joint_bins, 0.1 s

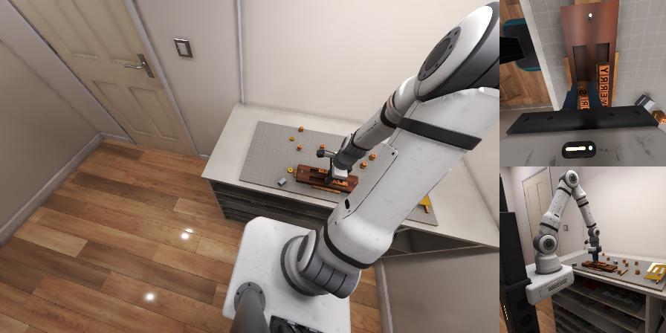R joints 12 25 134 0 21 -102, 422 -80 920, 0 0 -100, 100 0 0, 18. Torso joints 557. Base. Camera -9 168 1574, 52 14 -84, 26 -97 0

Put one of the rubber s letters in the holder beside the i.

129 129 128 128 128 127 0 128 128 128 128
